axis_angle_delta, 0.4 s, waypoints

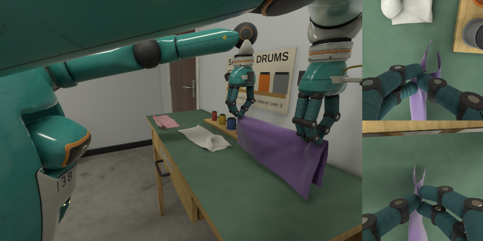R 632 -170 1017, -1 -1 -100, -100 0 1, 0, tips 0 -11 144, 12 4 143, -12 -1 146. L 641 68 1016, 1 -1 -100, 100 0 1, 0, tips 0 2 143, 12 -9 146, -12 -13 144. Base. Camera 273 -384 1160, 31 91 -28, 94 -34 -5

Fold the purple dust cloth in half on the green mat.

right position: -0.1 0.0 -0.8; thumb: 0.0 1.1 -0.5; index: 0.0 -0.2 -0.1; middle: 0.0 -1.1 -0.6
left position: -0.2 -0.1 -0.8; gripper: 0.0; thumb: 0.0 -1.1 -0.6; index: 0.0 1.1 -0.5; middle: 0.0 0.5 -0.1
base: 0.0 0.0 0.0
